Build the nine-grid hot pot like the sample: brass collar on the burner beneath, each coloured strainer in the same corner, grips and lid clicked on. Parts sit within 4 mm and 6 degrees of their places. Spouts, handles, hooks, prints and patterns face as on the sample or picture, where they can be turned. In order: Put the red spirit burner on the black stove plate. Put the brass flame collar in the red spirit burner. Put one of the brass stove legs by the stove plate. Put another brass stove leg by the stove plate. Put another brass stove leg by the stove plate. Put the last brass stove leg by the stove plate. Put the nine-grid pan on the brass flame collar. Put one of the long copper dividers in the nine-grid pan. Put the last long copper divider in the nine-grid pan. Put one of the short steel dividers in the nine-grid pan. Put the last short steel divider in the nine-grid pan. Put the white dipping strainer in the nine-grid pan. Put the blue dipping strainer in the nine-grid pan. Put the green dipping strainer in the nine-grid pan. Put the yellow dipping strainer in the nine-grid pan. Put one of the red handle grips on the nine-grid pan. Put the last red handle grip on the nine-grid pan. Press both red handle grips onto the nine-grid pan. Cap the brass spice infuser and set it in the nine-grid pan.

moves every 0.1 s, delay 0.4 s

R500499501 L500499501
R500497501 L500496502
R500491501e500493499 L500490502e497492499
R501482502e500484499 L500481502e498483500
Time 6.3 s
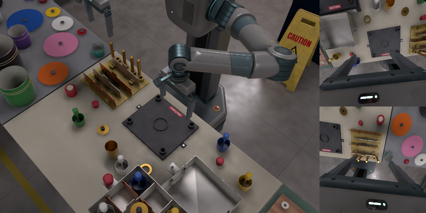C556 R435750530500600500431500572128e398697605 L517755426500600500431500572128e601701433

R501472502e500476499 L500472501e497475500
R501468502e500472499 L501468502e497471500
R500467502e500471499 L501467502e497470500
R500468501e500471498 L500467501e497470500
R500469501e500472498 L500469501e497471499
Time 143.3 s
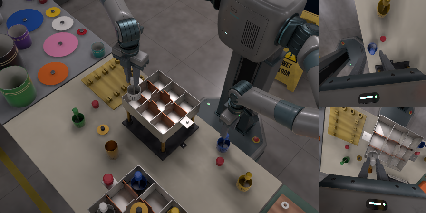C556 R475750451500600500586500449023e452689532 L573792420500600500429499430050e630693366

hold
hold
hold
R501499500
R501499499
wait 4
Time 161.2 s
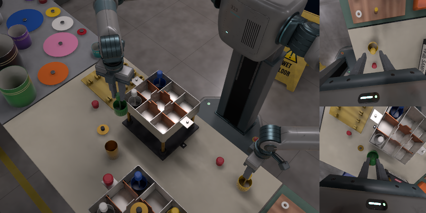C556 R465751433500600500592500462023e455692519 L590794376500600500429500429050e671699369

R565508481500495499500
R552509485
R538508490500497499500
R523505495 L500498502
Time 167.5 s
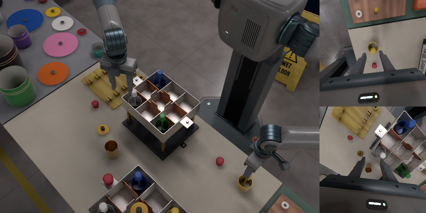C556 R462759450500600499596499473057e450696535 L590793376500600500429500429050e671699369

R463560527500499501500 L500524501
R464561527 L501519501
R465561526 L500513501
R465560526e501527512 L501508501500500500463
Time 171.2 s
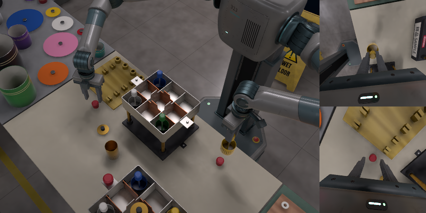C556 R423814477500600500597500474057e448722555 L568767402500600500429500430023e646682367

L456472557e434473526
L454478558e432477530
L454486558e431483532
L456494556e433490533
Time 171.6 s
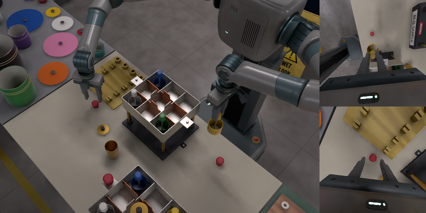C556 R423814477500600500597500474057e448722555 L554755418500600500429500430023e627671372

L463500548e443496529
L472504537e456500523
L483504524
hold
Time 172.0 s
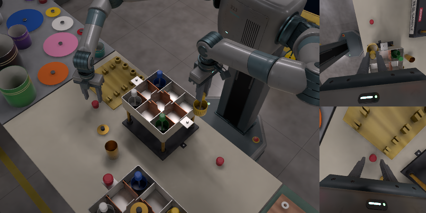C556 R423814477500600500597500474057e448722555 L540748435500600500429500430023e606663381

L498501505
hold
hold
hold
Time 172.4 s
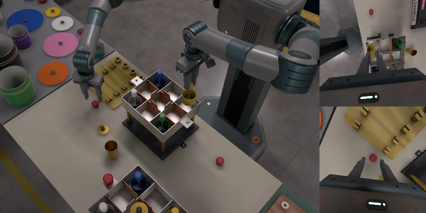C556 R423814477500600500597500474057e448722555 L531750447500600500429500430023e591661389

hold
hold
hold
hold
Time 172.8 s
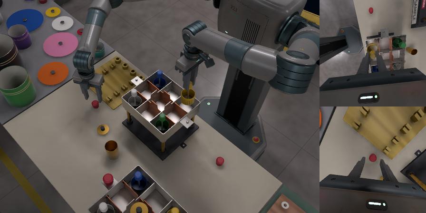C556 R423814477500600500597500474057e448722555 L530750447500600500429500430023e589661389

hold
L503499499
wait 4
L501506500
L501515499
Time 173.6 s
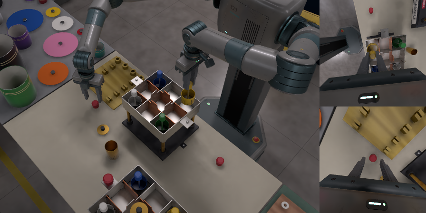C556 R423814477500600500597500474057e448722555 L530750447500600500429500430023e589661389

L501530499
L501539500
L502541500
L502536500
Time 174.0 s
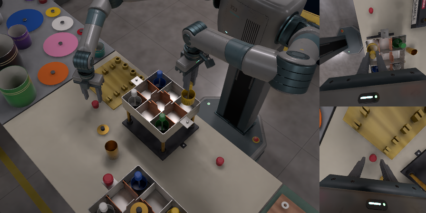C556 R423814477500600500597500474057e448722555 L530751447500600500429500430023e589661389

L502527500e492516498
L502519500e494511499
L502511501
hold
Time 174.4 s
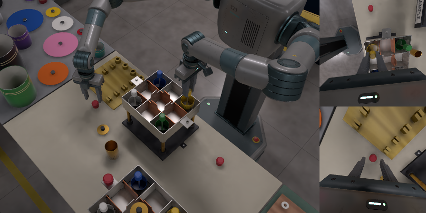C556 R423814477500600500597500474057e448722555 L530762447500600500429500430023e586667388

hold
hold
hold
L501499500
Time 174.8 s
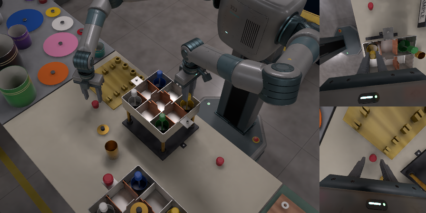C556 R423814477500600500597500474057e448722555 L530768447500600500429500430023e584671387

hold
hold
hold
L502499500500500500518
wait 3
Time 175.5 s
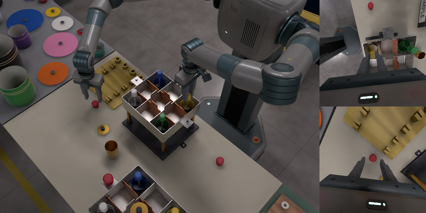C556 R423814477500600500597500474057e448722555 L530768447500600500429500430023e584671388

L501497500
L501490500
L503480497
L508468492
L516468483
L526484470
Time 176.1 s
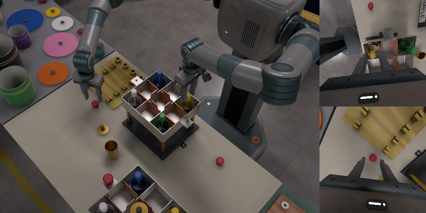C556 R423814477500600500597500474057e448722555 L530768447500600500429500430041e584671388

L535506460e545508473
L539526454
R502501499 L539537454500500500516
R502507500 L536545457
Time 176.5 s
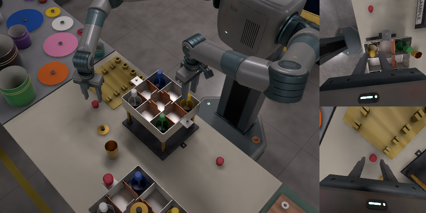C556 R423814477500600500597500474057e448722555 L532761445500600500429500430041e588667386

R502514500 L534549460
R502522501 L533553463e534537478
R502525501 L532554464e533537481
R501523500 L531556465e531537484
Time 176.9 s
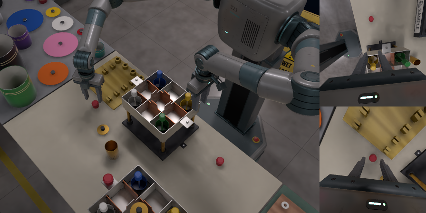C556 R423814477500600500597500474057e448722555 L542765432500600500429500430044e603671378

R501518501 L530557466e531539485
R501513500 L529558466e531539487
R501507500500500500466 L529557467e528538490
R501504500 L527554469e527537492
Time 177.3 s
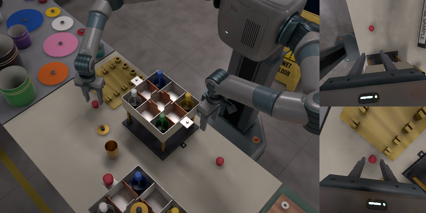C556 R424820477500600500597500474057e448725554 L552781420500600500429500430057e614682370

L524548473e528540493
L519538479e525538495
L514526486
L508514492
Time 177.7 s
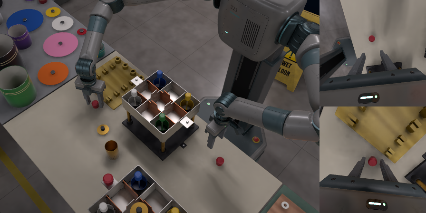C556 R423825477500600500597500474048e449728553 L561799409500600501429500430057e624694366

hold
hold
L501500500
hold
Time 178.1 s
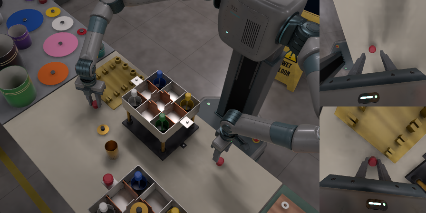C556 R424825476500600500597500474033e449728553 L567812402500600500429500430057e632705364

hold
hold
hold
L499499501
hold
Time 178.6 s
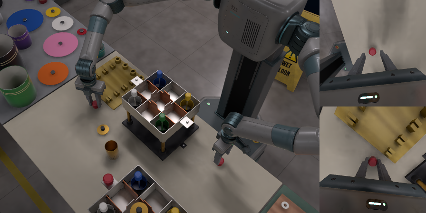C556 R424825476500600500597500474033e449728553 L568814401500600500429500430057e634707364

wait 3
R502491501500499500500
R504480501500498500500
R511463500500494500500
R521449500500491500500
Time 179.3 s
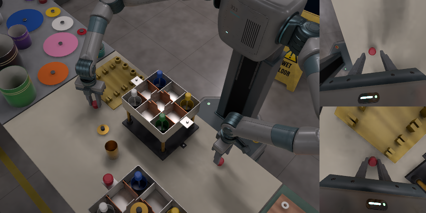C556 R424825476500600500597500474033e449728553 L567814401500600500429500430057e633707364

R531440500500489500500
R539437500501490500500
R544436499501490500500
R547436499501490499500e498470506 Le498502500
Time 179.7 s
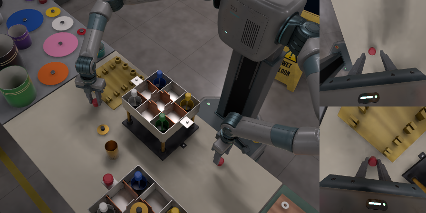C556 R425819476500600500597500477033e448726554 L567814401500600500429500430057e633707364

R548437499500489499500e498470504
R550438500500490499500
R553440500501489499500
R556443500501489499500
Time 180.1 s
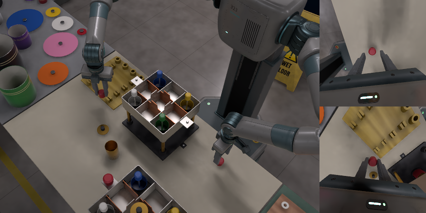C556 R436800476499600500599501488033e448717559 L567814401500600500429500430057e633707364

R560450500501487499500
R563460500501485499500
R560474500501483499500
R552487500500483499500
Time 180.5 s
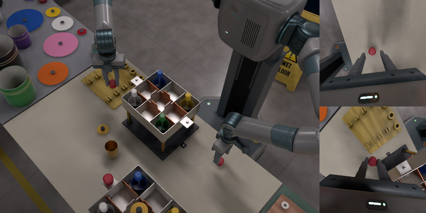C556 R451782476499600500600501499033e447708561 L567814401500600500429500430057e633707364

R536495500500487499500
R521499500e500498492
R510500500500496500500e500497495
R505500501
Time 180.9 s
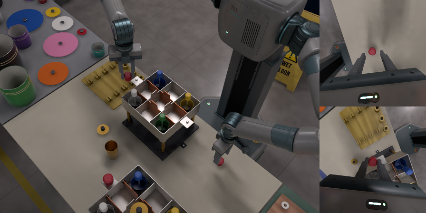C556 R469770475499600500599500515033e448702558 L567814401500600500429500430057e633707364

hold
hold
hold
L501505502
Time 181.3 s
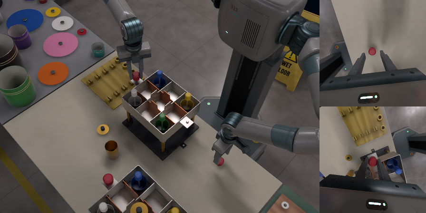C556 R476770475500600500597500524033e448701555 L567814401500600500429500430057e633707364

L502512502500499500500
L502521502
L501526501
L501526501
L501521501
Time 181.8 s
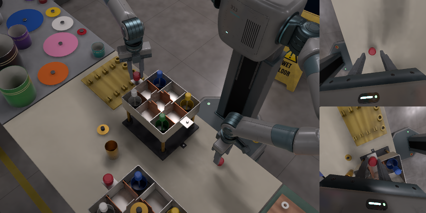C556 R477770475500600500597500525033e448701555 L567814401500600500429500430057e633707364

L501515502
L501509501
L501505501
hold
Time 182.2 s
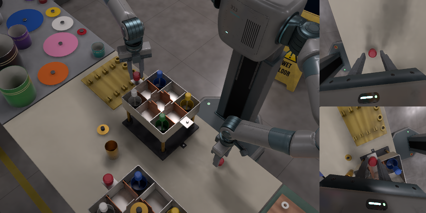C556 R477770475500600500597500524033e448701555 L568821401500600500429500429057e632712364

hold
L500500500500500500466
hold
hold
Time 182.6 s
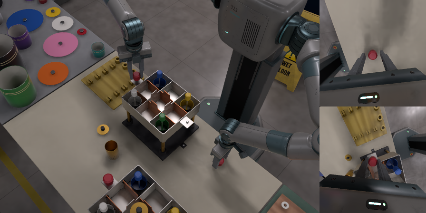C556 R477770475500600500597500524033e448701555 L568825401500600500429500429057e631715364

L501499501
hold
hold
hold
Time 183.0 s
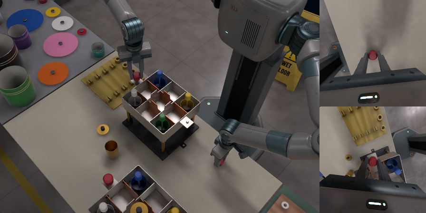C556 R477770475500600500597500524033e448701555 L568826401500600500429500429033e631715364

L500490501e498493500
L499479502e498486500
Re500502498 L493462505e495475500
L486449509e490467501
L478438513
L473434516
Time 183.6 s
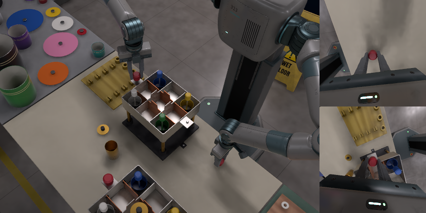C556 R477770475500600500597500524033e448701555 L568824401500600500429500429033e631715364

L469432518500501499500
L467432520
L465433520e468459511
L464434521e466458514
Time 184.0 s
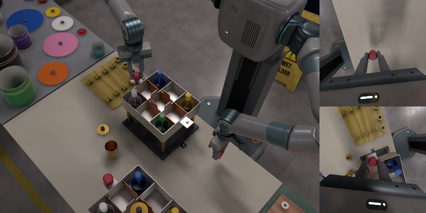C556 R477770475500600500597500524033e448701555 L563809403500600500429500429033e629706364

L460437523
L457442525
L453454527
L452467527
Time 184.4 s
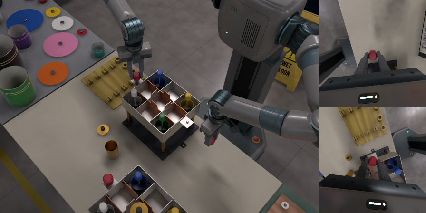C556 R477770475500600500597500524033e448701555 L553789409500600500429500430033e621694366

L460483523
L471494517500501501500
L484500510
hold
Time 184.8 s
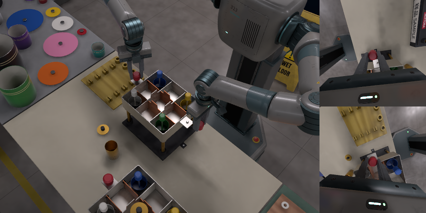C556 R477770475500600500597500524033e448701555 L539772416501600500429501430033e609682372

hold
hold
hold
hold
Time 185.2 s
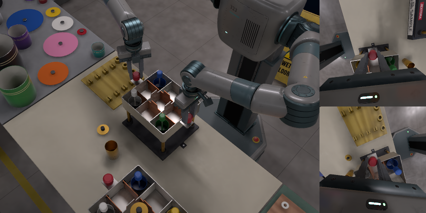C556 R476770475500600500597500524033e448701555 L530770422501600500428500430033e599680376

hold
hold
L502499500
hold
L502499500
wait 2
R501503501 L502504500
R501508501500500499500 L502510499
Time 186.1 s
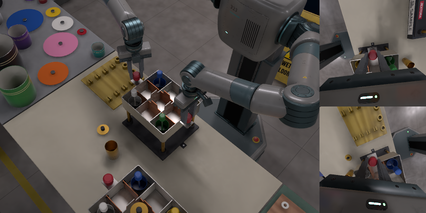C556 R476770475500600500597500524033e448701555 L529770422500600500428500430033e598681376

R501512502 L502514499e497507499
R501513501 L502514500
R501509501 L501510500
hold
R502502500
hold
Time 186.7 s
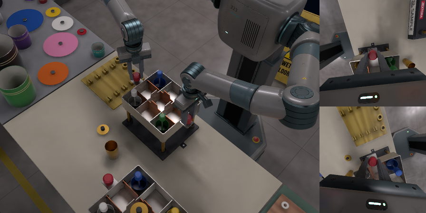C556 R476772476501600500597499524033e448702555 L530772421500600500428500430033e598682376

R501502500500500500500
hold
R501503500
R502507500 L502507500
